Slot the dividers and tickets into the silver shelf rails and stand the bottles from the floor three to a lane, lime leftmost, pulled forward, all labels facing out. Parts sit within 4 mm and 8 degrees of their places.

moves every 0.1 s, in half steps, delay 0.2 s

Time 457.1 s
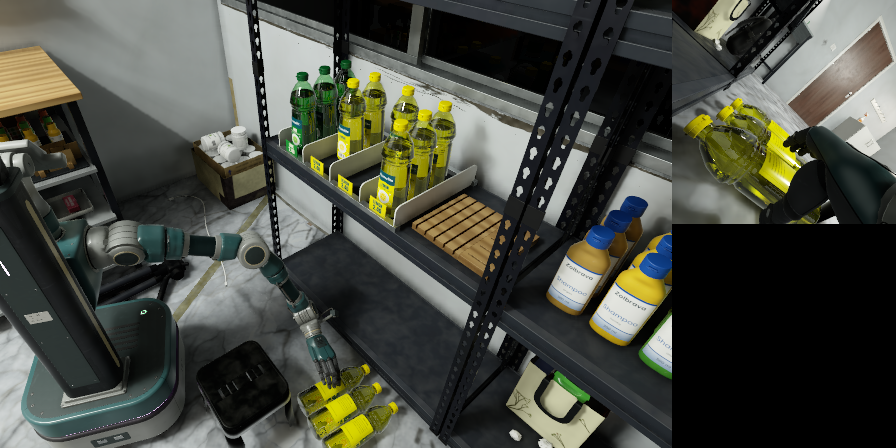C540 R500822434512586451546452426089t515495624i521599626m504599626r488600622l472600605e439723481

R501518487t500514501i500493501m500495500l500497502
Rt500502499i500498499m500496499l500486504
R499498502t500504499i500495499m500492500r500493500
Rt500490499i500505499m500489500r500489500
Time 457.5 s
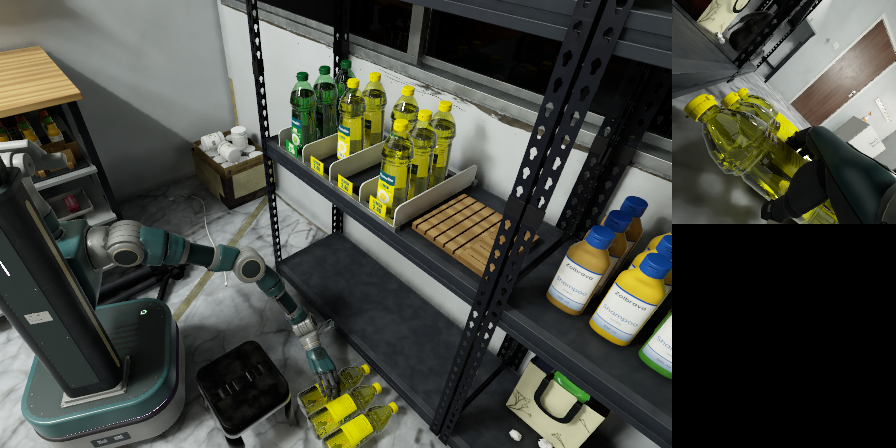C540 R500830429513586452547452426073t515506626i521593627m504595626r488594622l472595607e435733477

Rm500492500r500501500l501500500
Rt500514500i500492501m500498500r500498500l500505500
Rt501534497i500482500m500495499r500497500
Rt502543493i500477499m500491499l500502500
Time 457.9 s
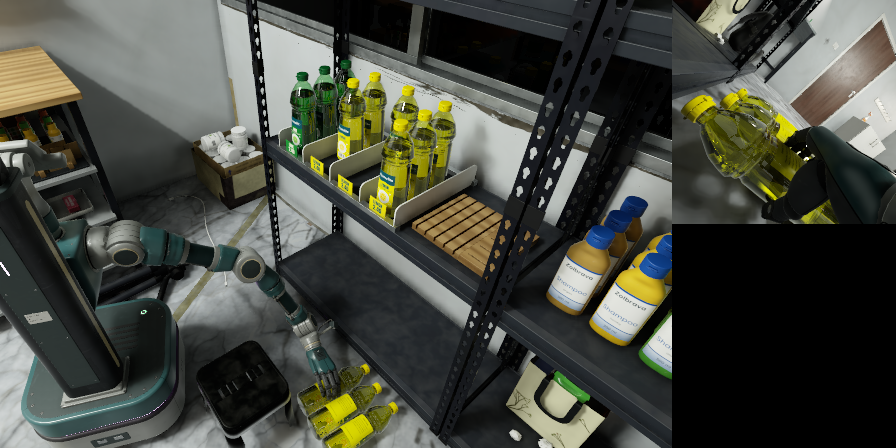C540 R501830429513586451547451426079t515498625i521595626m504589626r487591622l473586609e435733477

Rt502537493m500489499r500494500l500498501
Rt502537492i499480498m500487498r500493500l500498500
Rl500499500
R501494498
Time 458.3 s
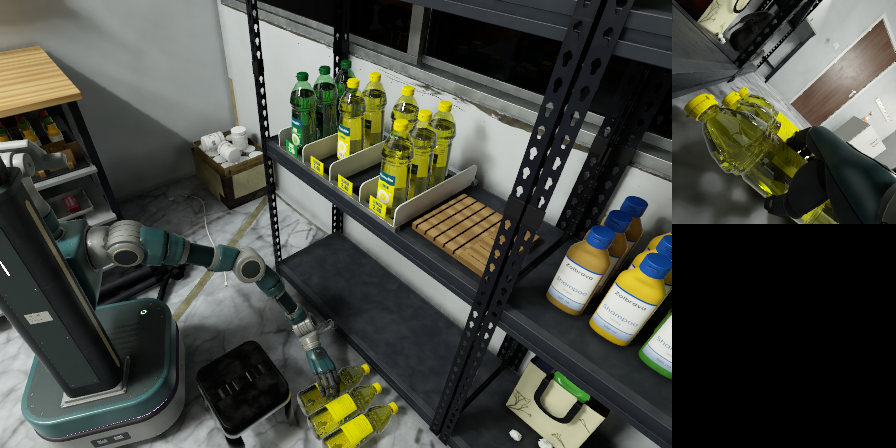C540 R500831430513587452547452426065t515509625i521589626m504590625r487591622l472589609e435733477

R505476503i500481499m500489499r501493500l500499500e506482513
R510454506e514458520
R518422508
R521400512499500497500
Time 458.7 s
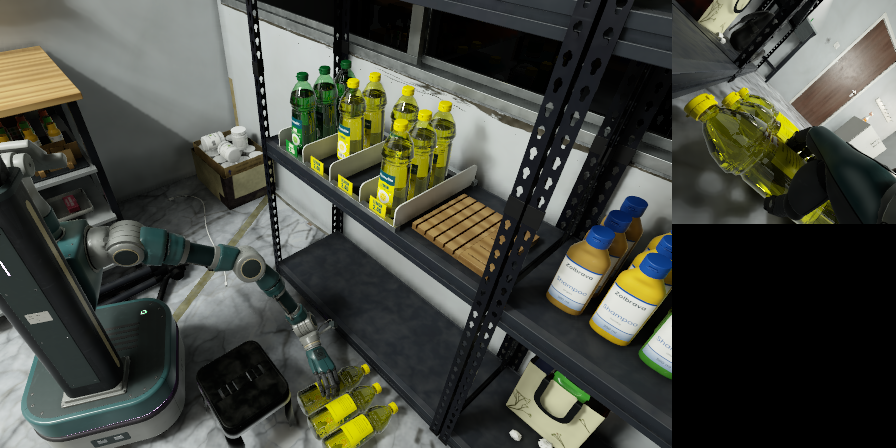C540 R501829430512587452547452426065t516508625i521587626m504588625r487588622l472587609e436729479

R517394515502498489500
R510398515502498480500
R498414511504496470500
R490428508504496461500
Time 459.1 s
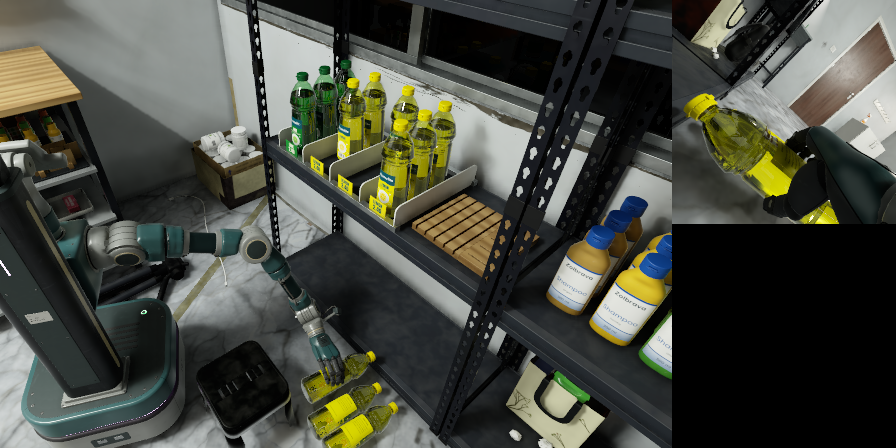C540 R504812432516586452546451426065t516508625i521587626m504588625r488588622l472586609e442713481

R485438505505494456500t499538492i499483499l500499500
R485440505505492452500
R481442505507492448500
R479442504509492445500
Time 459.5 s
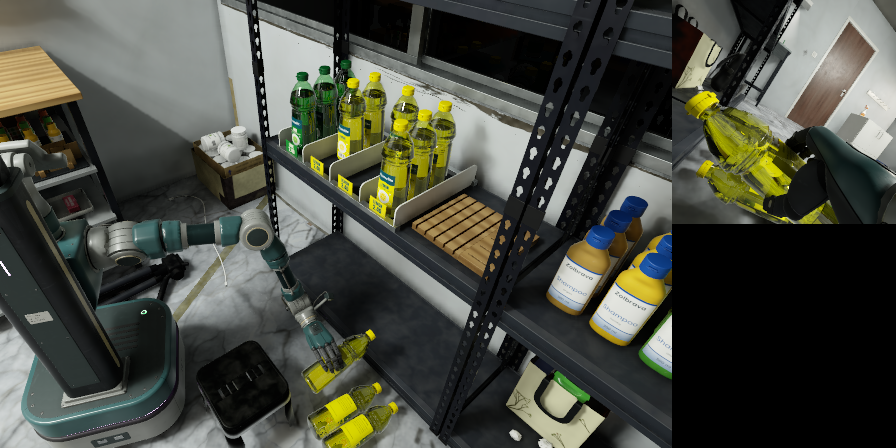C540 R504795434544579456532441426065t516508625i520587626m504587625r487588622l473586609e445696477

R472440500510492443500
R468438495513492443500
R458436489516492445500
R450436482519490451500
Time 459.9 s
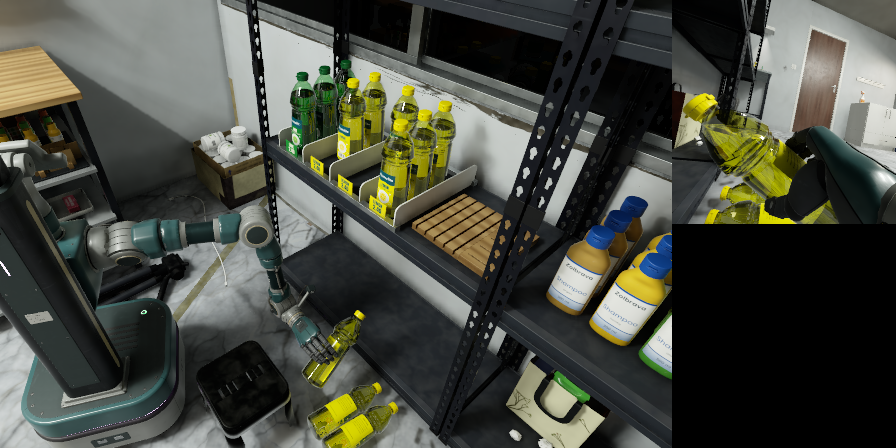C540 R499783435574557465512437423065t514507625i520586626m504587625r487588622l473585609e445694477

R441438475524488459500t504539492i501484499m501491499l500501500
R433440468527488465500
R426444464530486473500
R422448459531484479500
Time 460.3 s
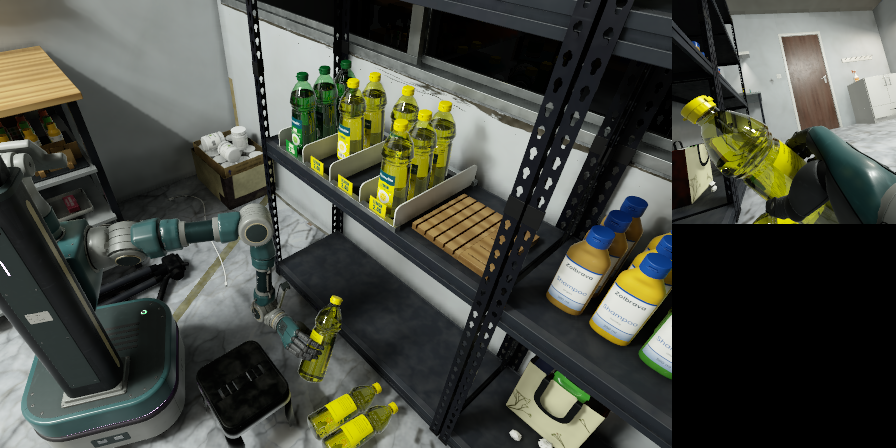C540 R489770432592533479499449414065t512507625i520586626m504588625r487589622l473586609e446690475

R418452454532484484500
R416456453533484491500
R420462455532484493500t506539492i500484499r500494500l500499500
R425470458529484494500
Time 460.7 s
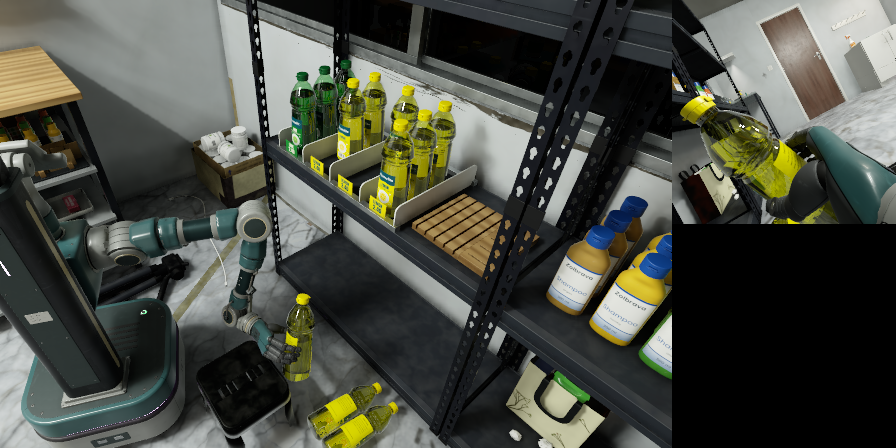C540 R472759424597523497504470405065t512508625i521586626m504588625r487589622l473586609e446687474

R434480462526486495500
R443486467524490495500t507538493i500483499
R452498474518492497500e492570502
R461506480514494496500e490568497
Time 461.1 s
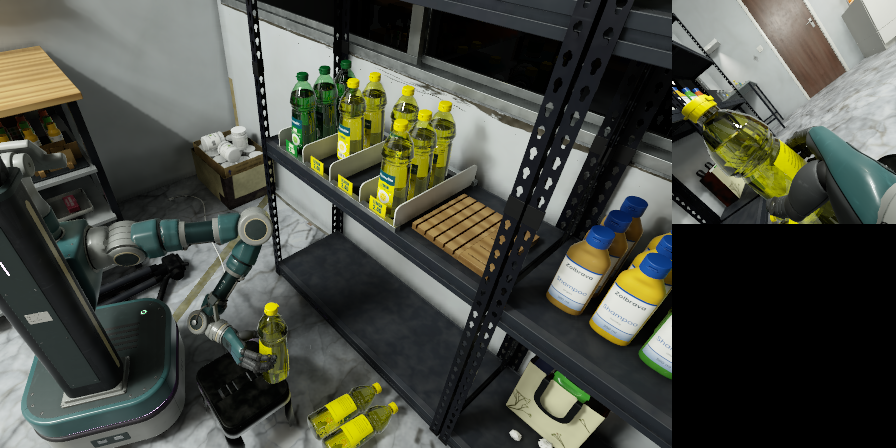C540 R456754416597518513514491401064t513508625i520587626m504588625r487589622l473586609e445699477

R474516485509496496500e491558492
R486522492505498499500e491542499
R493514496503498499500e496522500
hold
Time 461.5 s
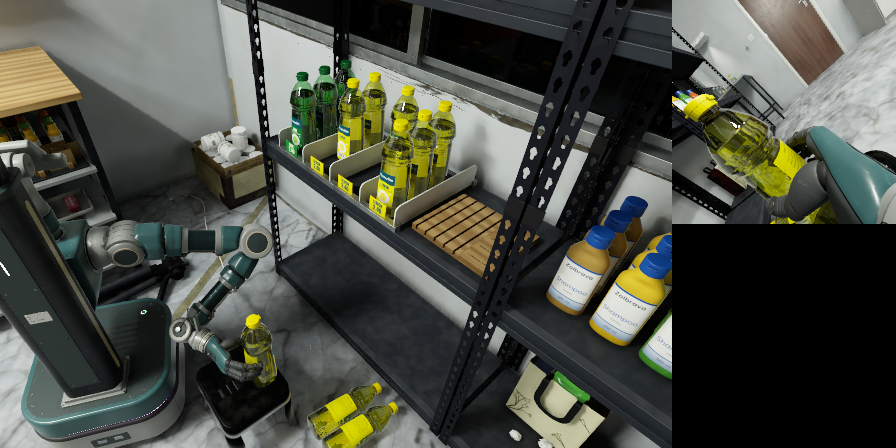C540 R449757412597515519519499402064t514508625i520587626m504588625r487589622l473586609e443711476

hold
hold
hold
Rt507538492l500501500
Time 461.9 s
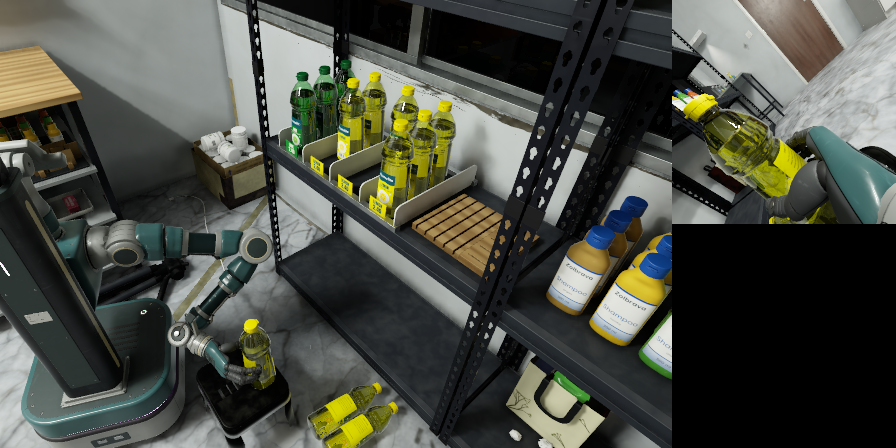C540 R449758412597515520520500402064t513508625i520587626m504588625r487589622l473586609e443712476

R498498503
R498502508499500502500
R498508511500500504500r500494500l500499500
R498510511
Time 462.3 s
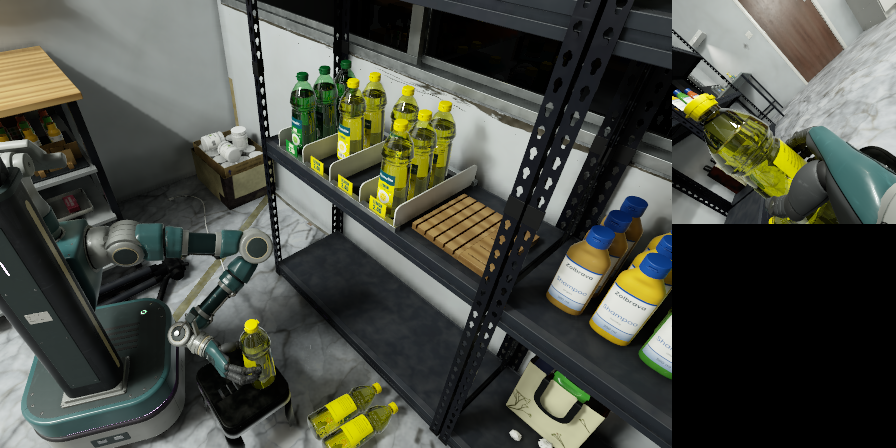C540 R449759412597515519520500402064t514508625i520587626m504588625r487589622l473586609e443712476

R498510508499500502500
R498510503
R497508501
R498506499
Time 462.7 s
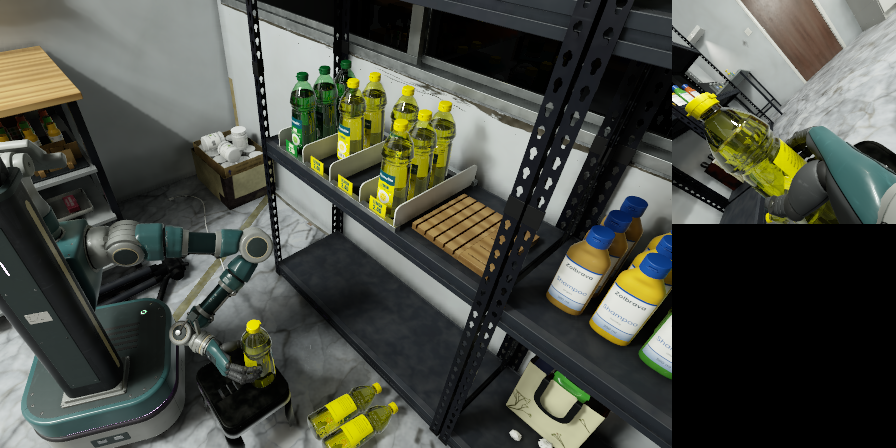C540 R449762414597517519520500402064t515509625i520587626m504588625r486589622l473585609e443713477

R500504500t503519499i500491500m500495500r500497500
Rt499500500i500499500m500499500r500499500
Rt500499500i500501500m500501500r500501500l500501500
Rt501500500i500502500m500502500r500502500
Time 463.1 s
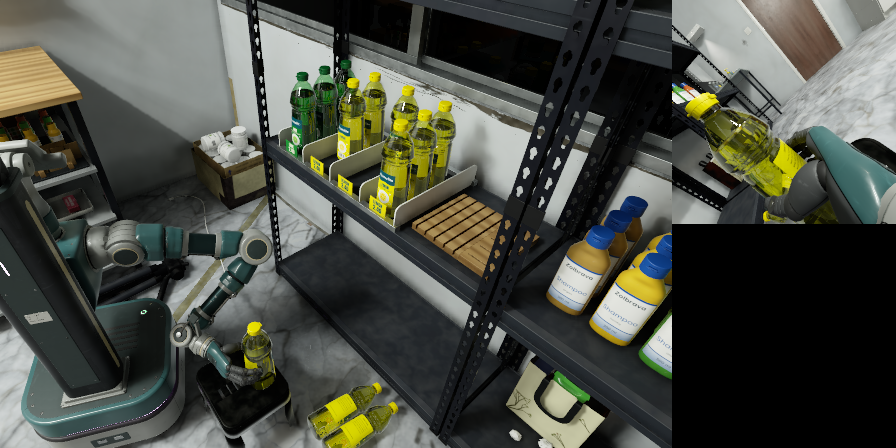C540 R449764414597517519520500402066t514508625i520588626m503589625r486589622l473585609e443714477

Rt502501500i500503500m500503500r500503500
Rt502500500i500503500m500503500r500503500l501501500
Rt502492500i501509500m500508500r501508500l500509498
Rt502491500m501507500l499509497
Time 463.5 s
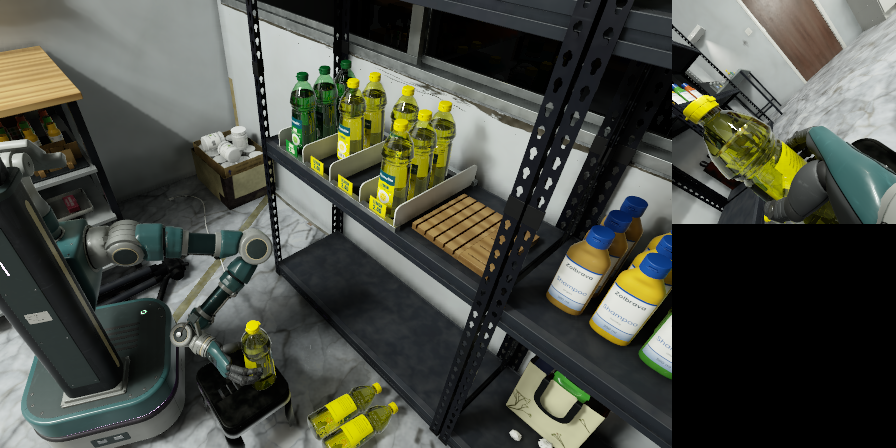C540 R449763414597517519520500402072t513503624i520590626m503591625r486592622l473587609e443714477

Rt501494500i501504500m501503500r501503500l499507498
Rt500501500i500499500m501498500r500498500
Ri500497500m500498500
hold
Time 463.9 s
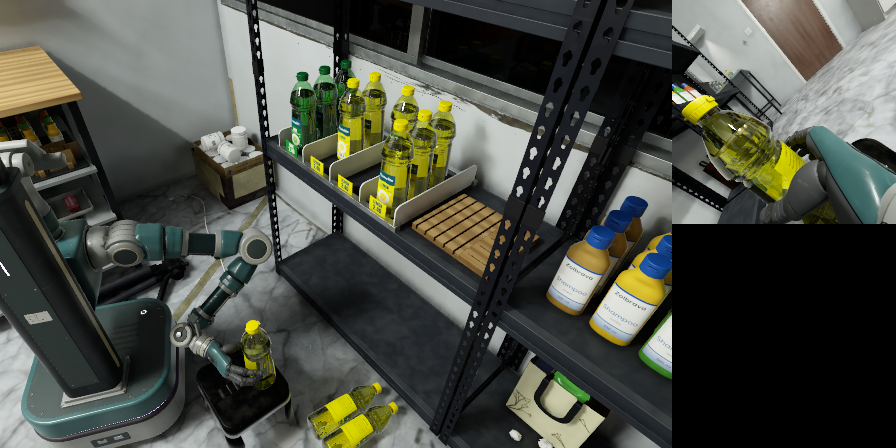C540 R449764414597517519520500402083t515498624i521595626m504596625r487596622l472596606e443714477

Rt500501500
hold
R494498499500506500500t500494500i500507500m500506500r501507500l500505497
R483494497500516500500t500490498i500508499m500511500r501508500l500508496
R479490500498528499500i500508498r500508500
R483486506499538497500r500505500
R488482512501546498500t500498500
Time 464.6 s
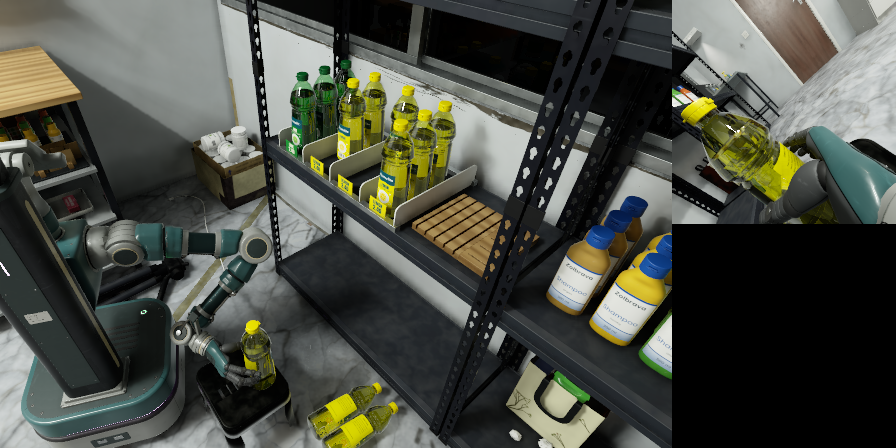C540 R446763414598518511512500401096t515491624i521601626m504604626r488603622l472603603e443710477

R494480518502556501500
R500478521501562503500
R506478522502562504500
R510480522504562505500
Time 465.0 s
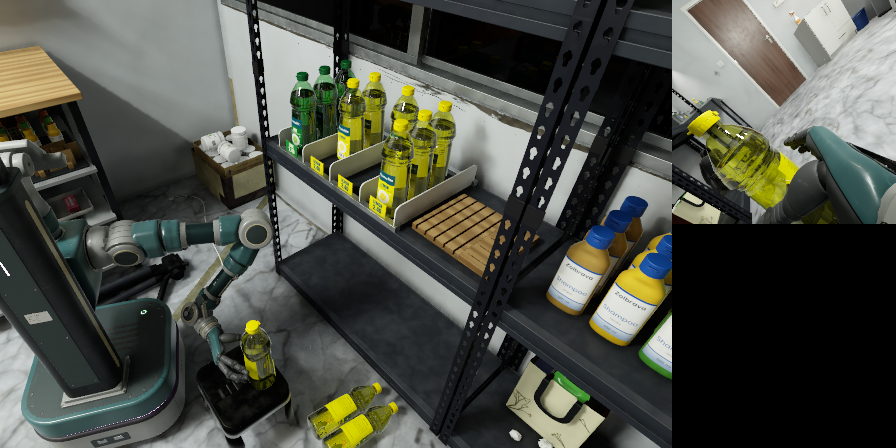C540 R444759415595517475474500403096t515488623i521603625m504607625r488607622l472604602e445687476

R513480521506564506500e490416454
R515482518506564506500
R517484515508562507500
R518486513510562506500
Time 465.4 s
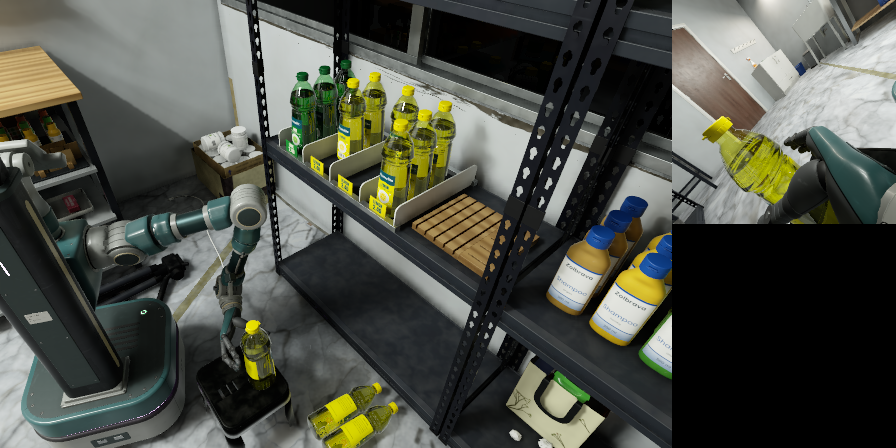C540 R446755418572523434432501426096t515488623i521603625m504607625r488607622l472604602e443667467

R519488511513562505500e496480467
R521490508515560506500e499492469
R520494505518560506500e502500473
R520494502519560504500e504508473
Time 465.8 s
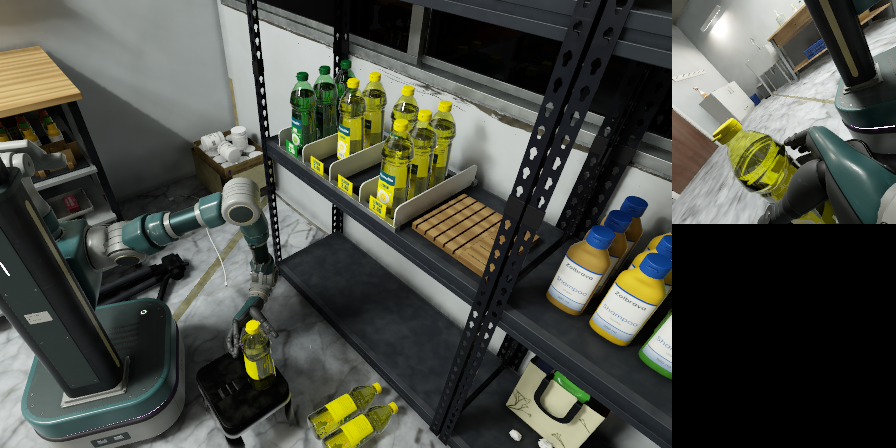C540 R449753420534532412406502465096t515488623i521603625m504607625r488607622l472604602e442662460

R519496499520560502500e506512471
R519496495522558499500e507516469
R517496494520554498500e505518468
R513494494518544497500
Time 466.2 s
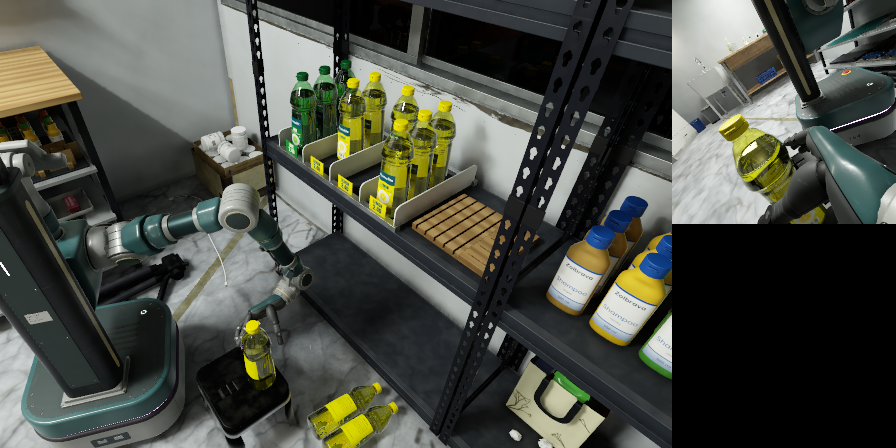C540 R452752420492546412401501510096t515488623i521603625m504607625r488607622l472604602e442663453

R510496494514532496500
R506498494508520498500
hold
R498498499500502500500
